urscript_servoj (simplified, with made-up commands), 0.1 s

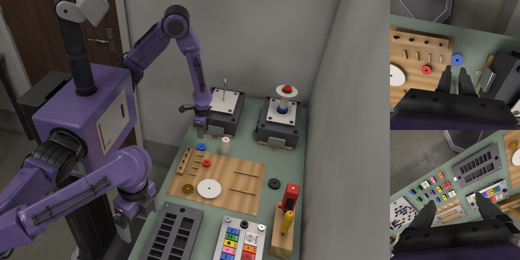R joints 159 79 48 123 64 134 -170, 369 -330 374, 0 0 -100, 29 96 0, 94. L joints 144 8 -13 132 11 -14 -20, 353 328 98, 0 0 -100, 2 100 0, 21. Torso joints 781. Base. Camera 628 -732 1092, -21 72 -66, 96 29 1
right: servoj([2.7791, 1.3721, 0.8368, 2.1391, 1.1236, 2.3434, -2.9718])
right: rq_move(0)
left: servoj([2.5210, 0.1368, -0.2348, 2.3003, 0.1834, -0.2378, -0.3513])
left: rq_move(198)
set_torso([0.781])
set_base([0.000, 0.000, 0.0000])

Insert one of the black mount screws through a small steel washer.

right: servoj([2.7792, 1.3733, 0.8366, 2.1388, 1.1234, 2.3431, -2.9724])
left: servoj([2.4662, 0.0240, -0.0520, 2.4177, 0.2420, -0.0534, -0.2733])
set_base([0.000, 0.000, 0.0001])
